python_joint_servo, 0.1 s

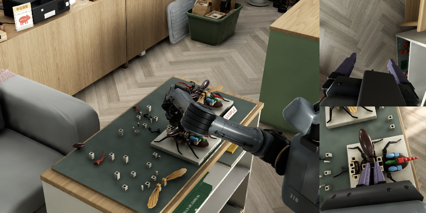R joints 121 12 92 111 37 37 102, 115 -694 946, -46 -20 -86, -41 91 1, 13. L joints 22 -10 -37 90 13 -114 26, 462 -37 707, 0 0 -100, 0 -100 0, 94. Torso joints 251. Base. Camera 1135 634 2110, -47 -70 -54, -84 55 2
right.servo_j([2.113, 0.210, 1.607, 1.934, 0.650, 0.637, 1.780])
right.gripper.move(0.013)
left.servo_j([0.388, -0.181, -0.643, 1.570, 0.229, -1.996, 0.450])
left.gripper.move(0.094)
torso.move(0.251)
base.move(0.000, 0.000, 0.000)

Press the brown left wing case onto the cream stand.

right.servo_j([2.122, 0.199, 1.590, 1.933, 0.657, 0.650, 1.767])
right.gripper.move(0.000)
